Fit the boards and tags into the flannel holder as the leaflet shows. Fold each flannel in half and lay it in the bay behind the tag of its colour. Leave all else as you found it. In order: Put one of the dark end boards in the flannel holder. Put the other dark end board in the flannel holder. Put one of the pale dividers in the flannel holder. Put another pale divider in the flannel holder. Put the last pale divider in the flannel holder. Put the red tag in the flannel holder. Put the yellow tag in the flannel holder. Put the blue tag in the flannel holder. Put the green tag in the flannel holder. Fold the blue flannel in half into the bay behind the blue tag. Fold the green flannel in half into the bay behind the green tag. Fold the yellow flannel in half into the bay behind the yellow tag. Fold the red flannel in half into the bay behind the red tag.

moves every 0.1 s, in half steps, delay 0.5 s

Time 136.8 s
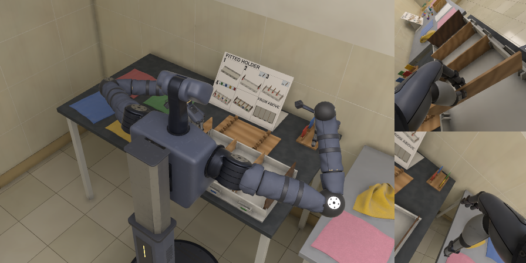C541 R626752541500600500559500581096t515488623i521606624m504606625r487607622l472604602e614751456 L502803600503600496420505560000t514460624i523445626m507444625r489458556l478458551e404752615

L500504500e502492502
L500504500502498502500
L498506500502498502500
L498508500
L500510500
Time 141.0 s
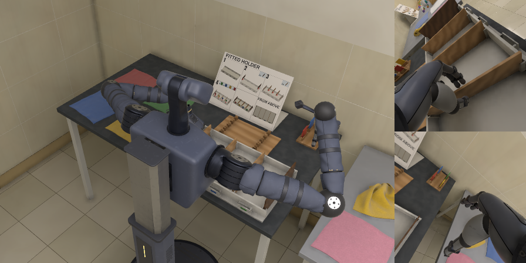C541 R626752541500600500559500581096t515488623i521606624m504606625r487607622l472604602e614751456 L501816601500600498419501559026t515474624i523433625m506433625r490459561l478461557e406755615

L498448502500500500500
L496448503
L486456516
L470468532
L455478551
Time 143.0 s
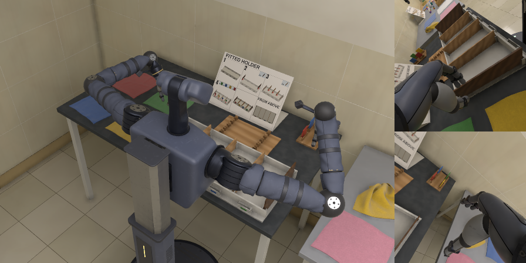C541 R626752541500600500559500581096t515488623i521606624m504606625r487607622l472604602e614751456 L462787645501600499420501560026t515473624i523432625m506433625r490460566l479461559e391743607

hold
hold
hold
B501500502
B509500513
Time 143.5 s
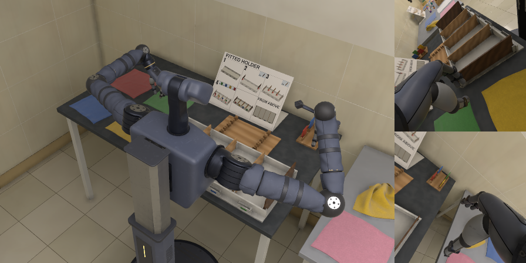C541 R626752541500600500559500581096t515488623i521606624m504606625r487607622l472604602e614751456 L454786654501600500420501560026t515473624i523432625m506433625r490460566l479461559e392743608

B521501530
R501502508 L499504506 B530501544
R502504514 B533501546
B528501538
R499498496 B515500523
hold
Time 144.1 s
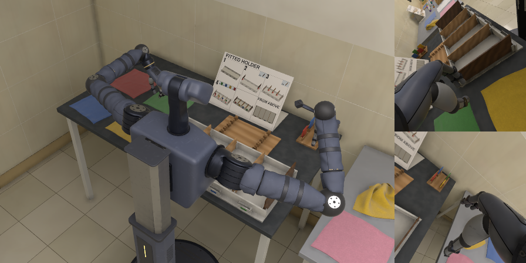C541 R626752543500600500557500582096t515488623i521606624m504606625r487607622l472604602e616751459 L453785654500600500419500559026t515473624i523432625m506433625r490460566l479461559e392743608

R498494482 L500492488
hold
hold
hold
L500500502
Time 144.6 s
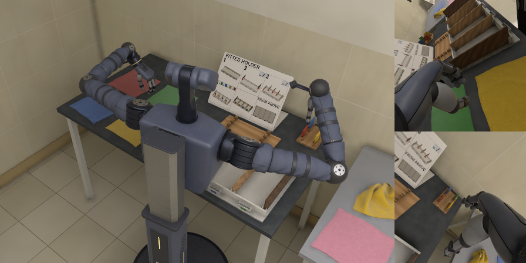C541 R625753579500600499545501589096t515488623i521606624m504606625r487607622l472604602e627751492 L438787663500600499412501547026t515473624i523432625m506433625r490460566l479461559e384743606

hold
hold
hold
hold
hold
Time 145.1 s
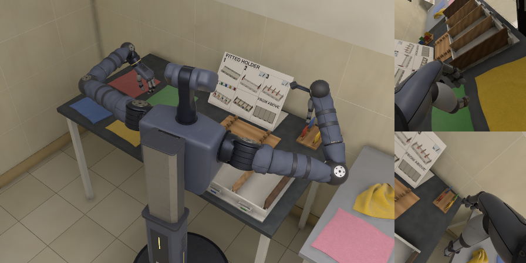C541 R625752576500600500545500589096t515488623i521606624m504606625r487607622l472604602e627751490 L439786662500600500412500547026t515473624i523432625m506433625r490460566l479461559e384743606

Ri501500500r500489501l500498501
Ri502500500m501500500r500458494l502476507
Ri502500500m502500500r502437467l506446496
Rm502500500r503451448l507440468
Rl505463455
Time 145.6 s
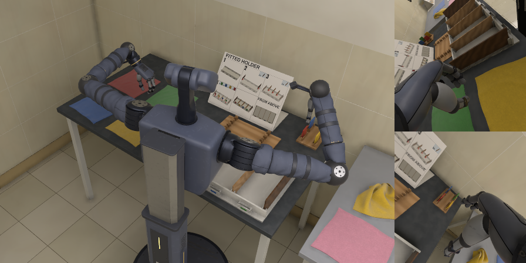C541 R625752576500600500545500589096t515488623i521606624m504606625r487607622l472604602e627751491 L439786661500600500412500547026t515473624i523432625m506433625r490460566l479461559e384743607

Rl501490466
hold
Rt500501500i500498501m500499500r500501495l500501494
R502502502500502500500t500509501i500488501m500491500
R501506506502508500500t500512501i500486501m500488500
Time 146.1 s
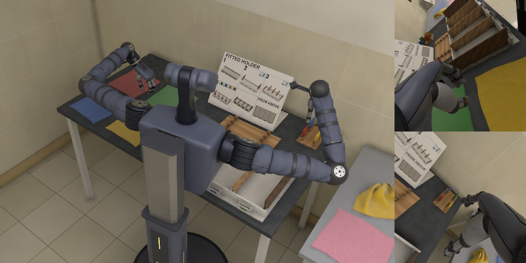C541 R625752576500600500545500589096t515488623i523606624m506606625r489542589l477548596e627751491 L439786661500600500412500547026t515473624i523432625m506433625r490460566l479461559e384743606

R504512513504514500500t500515501i501489500m500488500r500500499
R506516519506520501500t500513500i501490500m500488500
R507520523506526503500t500513500i500489500m500488500
R509524527508530503500t500514500i500489500m500488500
R508524529508532501500t500512500i500489500m500488500
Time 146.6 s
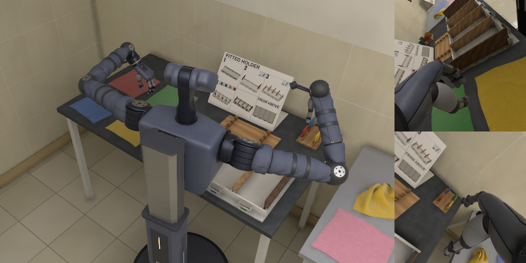C541 R625752576500600500547500588090t515494624i523597626m506601625r490540566l479539560e627751491 L439786661500600500412500547026t515473624i523432625m506433625r490460566l479461559e384743606

R508526529508532501500t500510500i500488500m500488500
R508526529508532501500t500509500i500488500m500488500
R509526527508532501500t500508500i500493500m500495500
R509524527508532501500t500503500i500496500m500495500
R508526529508532501500m500499500
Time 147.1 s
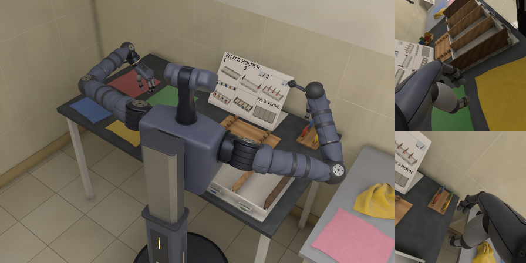C541 R627757582499600505564497577054t515513624i524581626m506583625r490540566l479539560e627754494 L439786661500600500412500547026t515473624i523432625m506433625r490460566l479461559e384743606

R508526529508532501500t501507498i499495498m500494498r500500499l500500499
R508526529508532501500t500501500i500499500m500499500r499500500l501500500e496506532
R506524529508532501500t500508498i500497499m500496499r500500499l500501499e499496528
R508524529508532501500t501513496i499494498m500494498r500500497l501500497e496496534
R508526529508532503500t500498500i500502500m500501500r500500501l500500501e496496532
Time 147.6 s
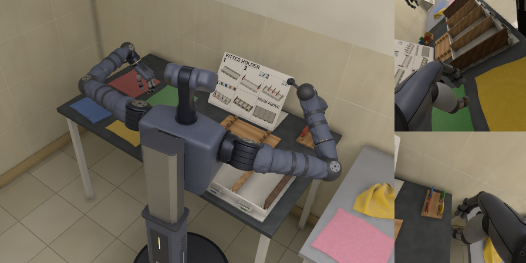C541 R630765591501599514586492551026t515526624i524566626m506568625r490540566l479539560e626759504 L439786661500600500412500547026t515473624i523432625m506433625r490460566l479461559e384743606

R508526529508532503500t499493502e496494532
R506524529508532501500t499491503m500504502r500500502l500500502e493496537
R506524529508532501500e494494535
R508526529508532501500e494490535
R508526529508532501500e491490539
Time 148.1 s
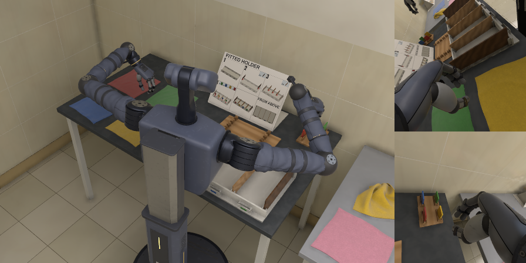C541 R632772600504598521597491521008t516537621i523560624m506561623r490540564l479539558e625760513 L439785661500600500412500547026t515473624i523432625m506433625r490460566l479461559e384743606

R508526529508532501500e489494539
R508524529508532501500e487494541
R506524529508532503500e485492542
R506524529508532503500e485488540
R506526529508532501500e483490542
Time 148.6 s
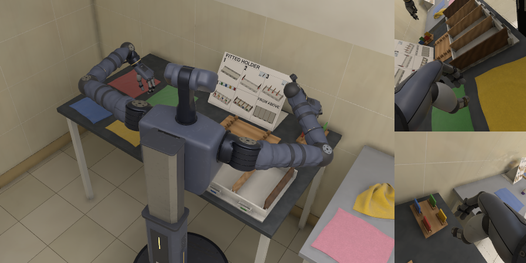C541 R635779608510596526599492489023t515528625i524565625m506566625r490540566l479539560e623757524 L439786661500600500412500547026t515473624i523432625m506433625r490460566l479461559e384744606

R506524529508530501500e481492542
R507526525508526501500e481492540
R509528523506522501500e482492532
R510532519504514500500e487490525
R508536515502506500500e492490517
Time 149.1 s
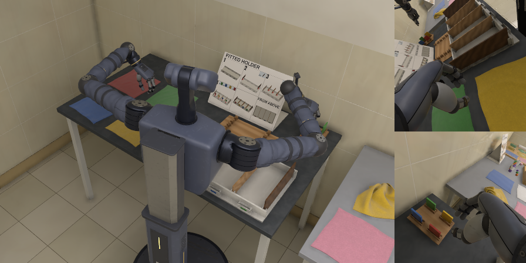C541 R638786616517594529591496459023t515528625i524565625m506566625r490540566l479539560e619755536 L439786661500600500412500547026t515473624i523432625m506433625r490460566l479461559e384744606

R507540511e495494511
R509540509500502500500e492498513
R509536509e491504511
R505530509e493504505
R503520504e496508503
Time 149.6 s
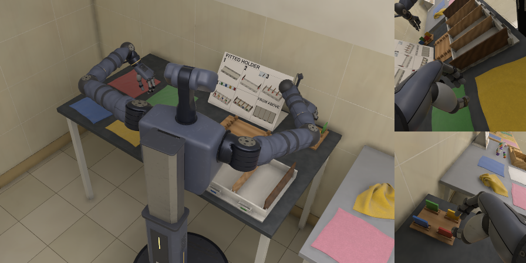C541 R640794623522593530581499441023t515528625i524565625m506566625r490540566l479539560e614753544 L439786661500600500412500547026t515473624i523432625m506433625r490460566l479461559e384743606

Re498506500
hold
hold
R500502500
R500510500
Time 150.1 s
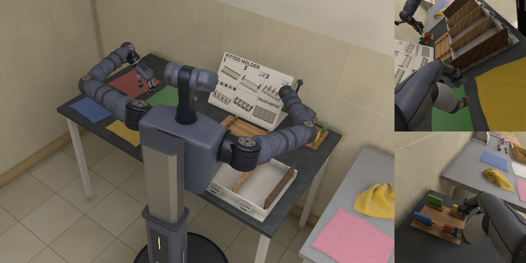C541 R642804626523593530580499440023t515528625i524565625m506566625r490540566l479539560e613754547 L439786661500600500412500547026t515473624i523432625m506433625r490460566l479461559e384744606

R500520500
R500526500
R500526500
R500526500
R500526500
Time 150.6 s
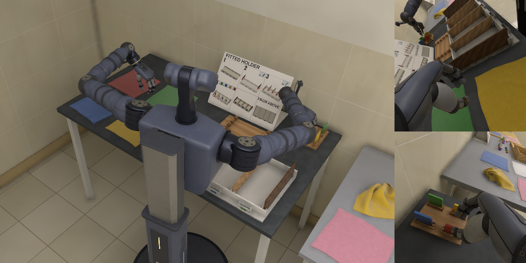C541 R642805626523593530580499440023t515528625i524565625m506566625r490540566l479539560e612754547 L439786661500600500412500547026t515473624i523432625m506433625r490460566l479461559e384743606

R500524500
R500520500
R500512500
hold
hold
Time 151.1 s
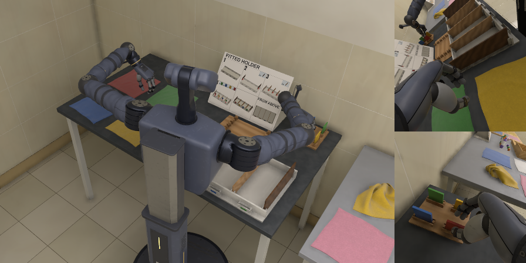C541 R642812626523593530580500440023t515528625i524565625m506566625r490540566l479539560e611757547 L439786661500600500412500547026t515473624i523432625m506433625r490460566l479461559e384743606

Rt500506500i500497500m500495500
Ri500496500
Rt500506500i500496500m500494500
Rt500505500i500496500m500494500
Rt500505500i500496500m500494500
Rt500505500i500496500m500494500
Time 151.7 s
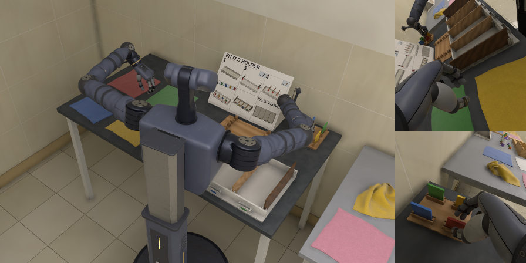C541 R642816626523593530580499440021t515529625i524565625m506565626r490540566l479539560e610759548 L439786661500600500412500547026t515473624i523432625m506433625r490460566l479461559e384743606

Rt500505500i500495500m500494500
Rt500500499i500495500m500499499
Rt500500499i500495500
Rt500508498i500499499m500496498
Rt501517495i499497498m500492497r500500498l500500498
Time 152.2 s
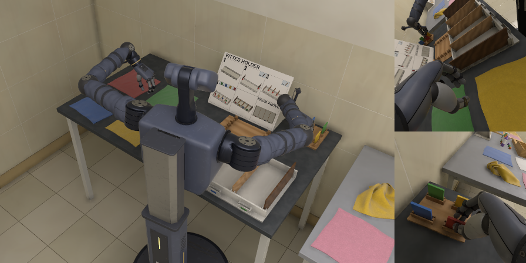C541 R642816626523593530580499440006t515537625i524559625m506556626r490540566l479539560e610759548 L439786661500600500412500547026t515473624i523432625m506433625r490460566l479461559e384743606

Rt503524492i498493497m499488496r500500497l501500497
Rt503524490i497490496m499487494r500500497
Rt502523491i497489496r500500497l501501497
Rr500500497
Rm497487493r500500497l500500498
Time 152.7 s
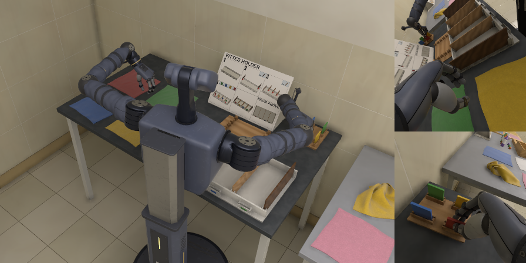C541 R642816626523593530580499440002t515538625i524555625m507555626r490540566l479539559e610759548 L439786661500600500412500547026t515473624i523432625m506433625r490460566l479461559e384743606

Ri499490496r500500497l500500498
hold
Rr500501497l500501498
hold
R500492500
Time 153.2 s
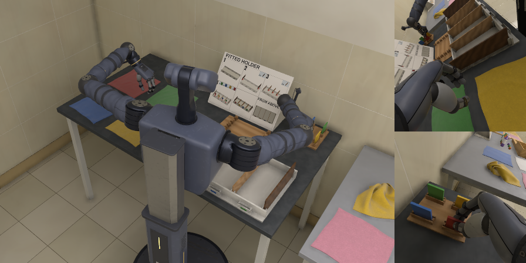C541 R642816626523593530580499440000t515539625i523555625m507554626r490540561l479540555e610759548 L439786661500600500412500547026t515473624i523432625m506433625r490460566l479461559e384743606

R500484500r500501499l500501499
R500478500
R500478500
R500478498r499501499l500501499
R498478498
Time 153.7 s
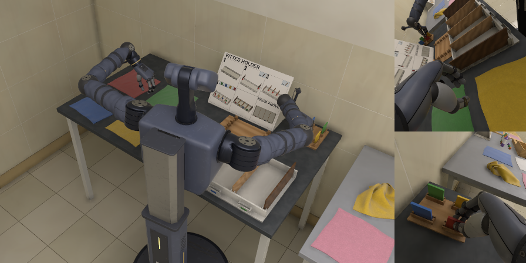C541 R642816626523593530580499440000t515539625i524555625m505554626r490541558l479540552e610759548 L439786661500600500412500547026t515473624i523432625m506433625r490460566l479461559e384743606

R499468496
R497456496
R495448493
R495448491
R497456494
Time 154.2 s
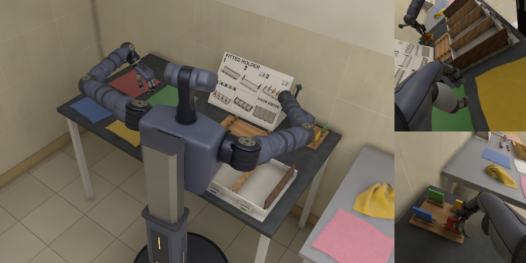C541 R642810626523593530580499440000t515539625i524555625m505554626r490542556l478542551e611756547 L439786661500600500412500547026t515473624i523432625m506433625r490460566l479461559e384743606

R497470496e507476493
R498486498e505482495
R500496500e500496498
hold
hold
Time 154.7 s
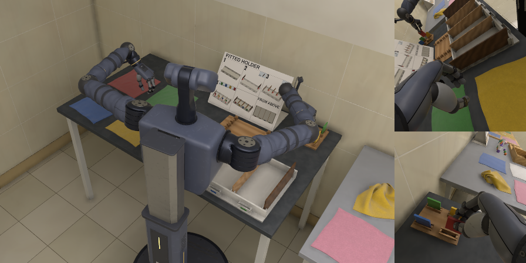C541 R641796624523593530580499440000t515539625i524555625m505554626r490542556l478542551e614750545 L439786661500600500412500547026t515473624i523432625m506433625r490460566l479461559e384743606

B499500500
Ri497489495r500501500 B493500500
B482500500
B469500498
B457500495
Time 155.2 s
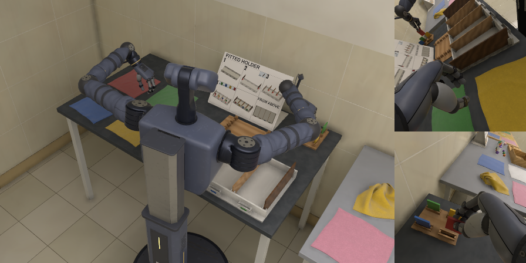C541 R641794624523593530580500440000t515539625i524555625m505554626r490542556l478542551e615748545 L439786661500600500412500547026t515473624i523432625m506433625r490460566l479461559e384743607

R497492492502500500500 B448501494
R501496494 B442501495
B439501498
B440501499
B443501499
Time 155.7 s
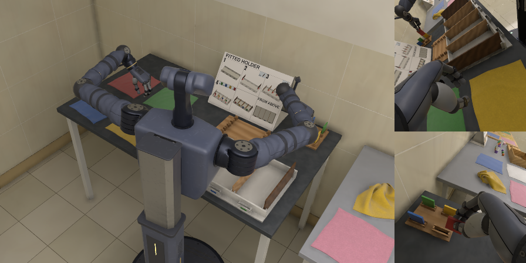C541 R634795614522593530581499441000t514539625i523555625m505554626r490543556l478542551e609748534 L432786650500600500411500546026t515473624i523432625m506433625r490460566l479461559e378743594

B449501500
B459501501
B470500501
B482500502
hold
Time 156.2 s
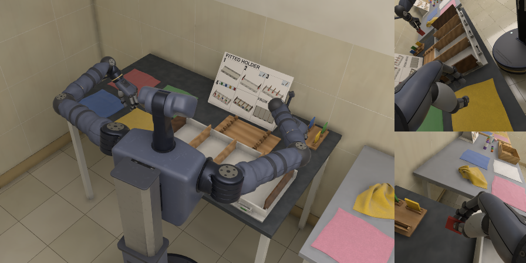C541 R622794585522593530580500440000t514539625i523555625m505554626r490543556l478542551e597748510 L420785623500600500412500547026t515473624i523432625m506433625r490460566l479461559e367743572

hold
hold
R500500500
hold
hold
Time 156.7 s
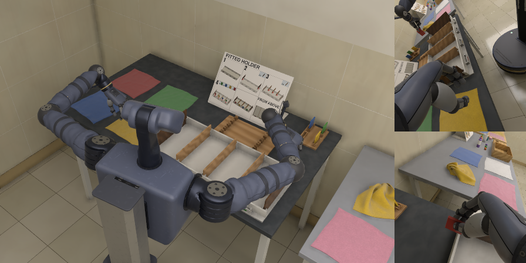C541 R614794570523593530580500440000t514539625i523555625m505554626r490543556l478542551e588748491 L412785607501600500412500547026t515473624i523432625m506433625r490460566l479461559e358743553

Rt501523491
hold
hold
hold
R488498499500496500500
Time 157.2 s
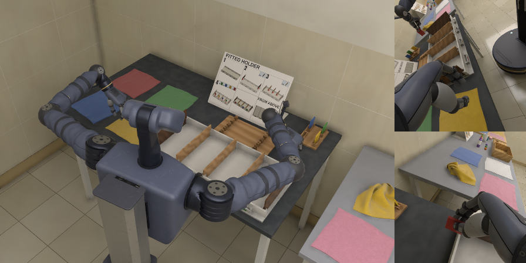C541 R614794570522593530580500440000t514539625i523555625m505554626r490543556l478542551e588748491 L412785608500600500412500547026t515473624i523432625m506433625r490460566l479461559e358743554

R476498501500492500500
R464498501500490500500
R453496502500486500500
R439494502500482500500e505482495
R429492503500478500500e502482500
